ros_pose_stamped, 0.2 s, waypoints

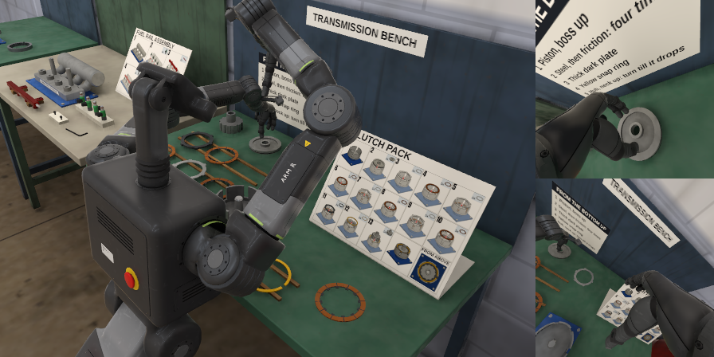R 435 49 1272, 0 0 -100, 100 0 0, 96, tips 15 -12 123, 21 106 124, 4 106 125, -13 107 122, -28 104 102. L 710 387 922, 0 0 -100, -94 -35 0, 56, tips 15 -11 124, 24 -82 126, 7 -82 125, -10 -40 66, -21 -39 59. Base. Camera -355 -711 1713, 59 60 -55, 72 -69 2
right_pose: {position: {x: 0.4348, y: 0.0487, z: 1.2716}, orientation: {x: -0.707, y: -0.707, z: 0.003, w: 0.001}}
right_gripper: {position: 0.0960}
right_thumb: {thumb_x: 0.0149, thumb_y: -0.0120, thumb_z: 0.1231}
right_index: {index_x: 0.0211, index_y: 0.1057, index_z: 0.1242}
right_middle: {middle_x: 0.0039, middle_y: 0.1063, middle_z: 0.1253}
right_ring: {ring_x: -0.0125, ring_y: 0.1067, ring_z: 0.1216}
right_little: {little_x: -0.0282, little_y: 0.1044, little_z: 0.1022}
left_pose: {position: {x: 0.7096, y: 0.3875, z: 0.9216}, orientation: {x: 0.823, y: -0.569, z: 0.000, w: 0.000}}
left_gripper: {position: 0.0561}
left_thumb: {thumb_x: 0.0153, thumb_y: -0.0111, thumb_z: 0.1244}
left_index: {index_x: 0.0240, index_y: -0.0824, index_z: 0.1257}
left_middle: {middle_x: 0.0066, middle_y: -0.0818, middle_z: 0.1252}
left_ring: {ring_x: -0.0095, ring_y: -0.0397, ring_z: 0.0664}
left_little: {little_x: -0.0215, little_y: -0.0392, little_z: 0.0593}
base: {forward: 0.0000, left: 0.0000, turn_left: 0.000}

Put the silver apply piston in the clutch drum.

right_pose: {position: {x: 0.4347, y: 0.0486, z: 1.2716}, orientation: {x: -0.707, y: -0.707, z: 0.003, w: 0.001}}
left_pose: {position: {x: 0.7162, y: 0.3932, z: 0.9158}, orientation: {x: 0.849, y: -0.528, z: 0.000, w: 0.001}}
left_gripper: {position: 0.0562}
left_thumb: {thumb_x: 0.0154, thumb_y: -0.0110, thumb_z: 0.1244}
left_index: {index_x: 0.0240, index_y: -0.0826, index_z: 0.1257}
left_middle: {middle_x: 0.0066, middle_y: -0.0820, middle_z: 0.1251}
left_ring: {ring_x: -0.0096, ring_y: -0.0397, ring_z: 0.0665}
left_little: {little_x: -0.0211, little_y: -0.0393, little_z: 0.0589}
